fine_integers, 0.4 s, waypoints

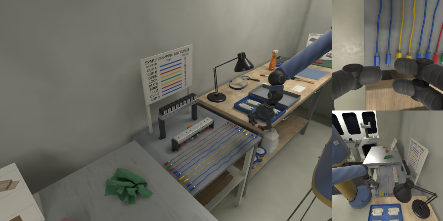R 536 -412 118, 24 -3 -97, 97 -9 24, 14, tips 0 -19 159, 15 18 160, -15 18 160. Base. Camera 176 684 941, 63 -55 -54, -69 -72 -7
53583,-41196,11849,21825,19853,2340,1398,0,-1888,15863,1517,1760,15987,-1517,1760,15987,0,0,0

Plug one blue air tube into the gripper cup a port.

53772,-42041,6115,21828,19850,2344,1384,0,-1884,15807,1517,1770,15981,-1517,1770,15981,-19,8,0
